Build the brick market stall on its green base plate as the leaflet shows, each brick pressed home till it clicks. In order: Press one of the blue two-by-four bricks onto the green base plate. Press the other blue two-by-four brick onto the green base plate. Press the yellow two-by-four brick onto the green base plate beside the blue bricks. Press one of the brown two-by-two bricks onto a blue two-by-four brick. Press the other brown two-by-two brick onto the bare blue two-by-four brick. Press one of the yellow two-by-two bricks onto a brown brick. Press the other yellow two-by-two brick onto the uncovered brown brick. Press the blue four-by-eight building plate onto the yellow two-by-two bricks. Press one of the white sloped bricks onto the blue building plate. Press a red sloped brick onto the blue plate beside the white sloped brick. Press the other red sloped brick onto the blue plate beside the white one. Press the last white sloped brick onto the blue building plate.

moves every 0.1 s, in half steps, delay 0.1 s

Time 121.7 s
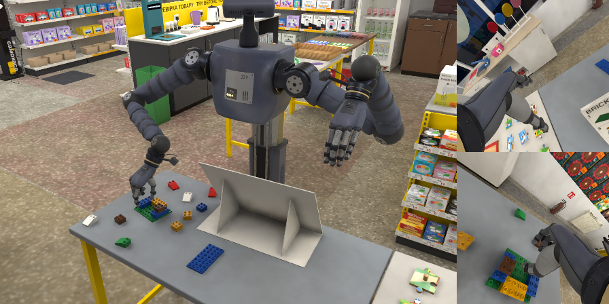C527 R413707557498600501431499428031t515515624i515578626m506543574r490540565l478540559e395638645 L568617476500600500556500583096t515512623i521394624m504394625r487393622l472396602e623627531

R415520482499498497500
R431526485498498499500
R448530491498498499500
R470528494
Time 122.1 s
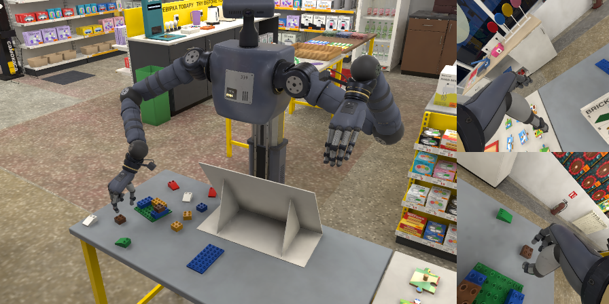C527 R395711553499600500432500427031t515515624i515578626m506543574r490540566l479539559e393634645 L568617476500600500557500583096t515512623i521394624m504394625r487393622l472396602e623627530

R486522497
R496514499
hold
R502500501
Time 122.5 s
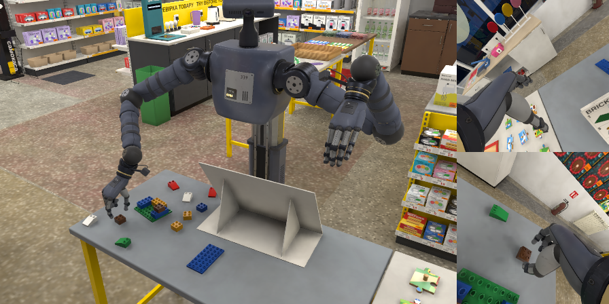C527 R390716552500600500433500426031t515515624i515578626m506543574r490540566l479539559e394636644 L568617476500600500556500583096t515512623i521394624m504394625r487393622l472396602e623627530

hold
hold
R500508500
R499518502t500504501i500495500
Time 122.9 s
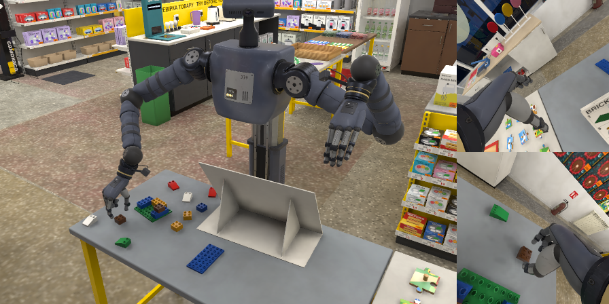C527 R391716552500600500433500426031t515515624i515578626m506543574r490540566l479539559e394636644 L568617476500600500556500583096t515512623i521394624m504394625r487393622l472396602e623627530

R499524502501498498500t500505501i500494500
R500524500t500505500i500494499
R500520500500500500500t500505500i500494500
R500514500t500504500i500495500
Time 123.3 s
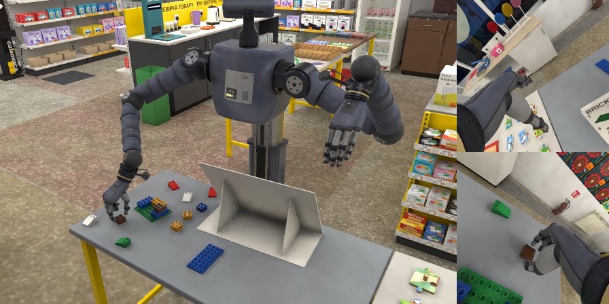C527 R391721552500600500433500426023t515520624i515572625m506543574r490540566l479539559e395637643 L568617476500600500556500583096t515512623i521394624m504394625r487393622l472396602e623627530

R500508500t500504500i500495500
Rt499504500i500494500
R500502500t500505500i500499500
Rt500510498i501490497m500500499r500500499l500500499
Rt502521494i503479493m500500497r500500497l500500497
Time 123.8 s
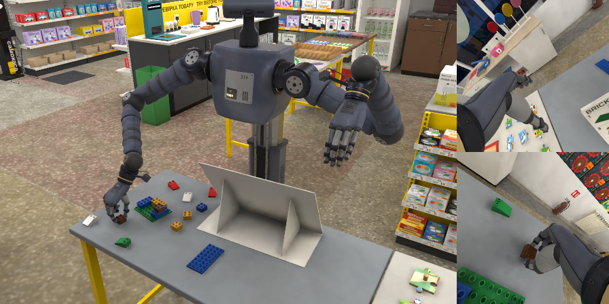C527 R391722552500600500433500426017t515524625i515567626m506543574r490540566l479539559e395639643 L568617476500600500556500583096t515512623i521394624m504394625r487393622l472396602e623627530

Rt503529489i505471488l501500497
R500496500t503528490m500500497r500500497
R500492500t503529490i505470488m500500497r500500497l501501498
R500482500m500500497l500500498
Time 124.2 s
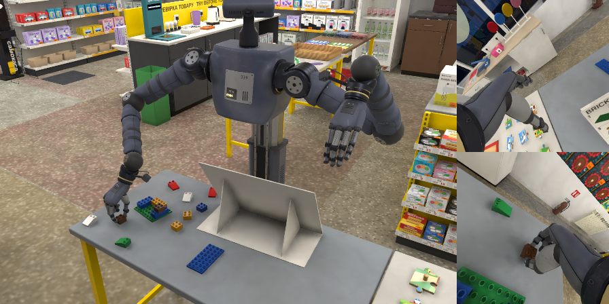C527 R391722552500600500433500426014t515526624i516566625m507544570r490540562l479540556e395639643 L568617476500600500556500583096t515512623i521394624m504394625r487393622l472396602e623627530

R500472500m500500497r500500497l500500498
R500460500m500500497l500500498
R500458500m500500497r500501497l500501498e487474506
R500472500
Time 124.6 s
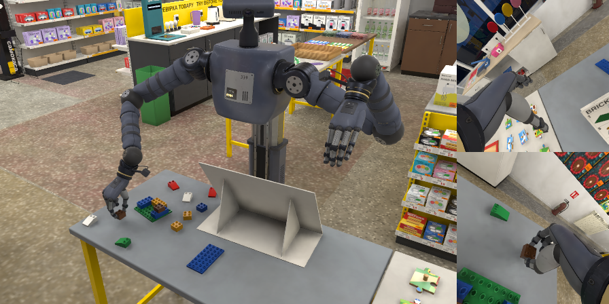C527 R391715552500600500433500426014t514526624i519565626m507544566r490540559l479540553e394636644 L568617476500600500556500583096t515512623i521394624m504394625r487393622l472396602e623627530

R500488500t505530490m500500497l500501498
Rm500501498r499501499
hold
R501498503t506530489m500501499r500501499l500501499
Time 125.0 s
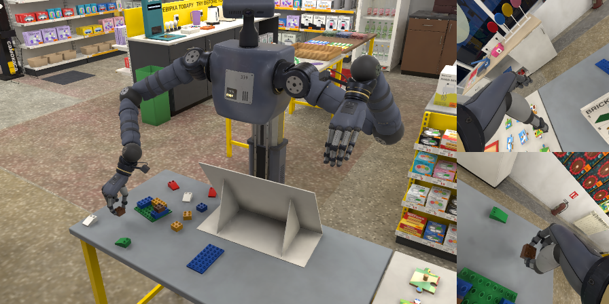C527 R391713552500600500433500426015t515526624i519565626m507544563r490542557l478541551e393634645 L568617476500600500556500583096t515512623i521394624m504394625r487393622l472396602e623627530

R509488511499502497500
R518478527499504496500
R532476549501506492500
R546480569500508487500
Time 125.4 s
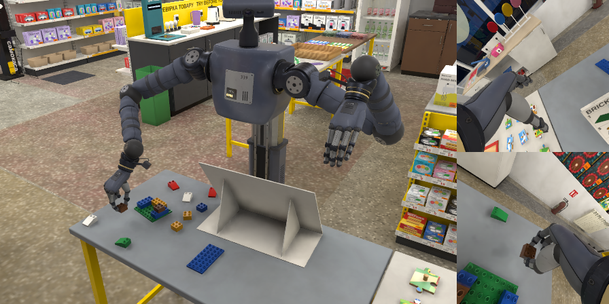C527 R392710555501600500432501427015t516526624i519566626m507545563r490542556l478542551e392632647 L568617476500600500556500583096t515512623i521394624m504394625r487393622l472396602e623627530

R554488578501510485500
R553496575501510485500
R544508564503510486500t506529489r499501500
R534518550503510486500
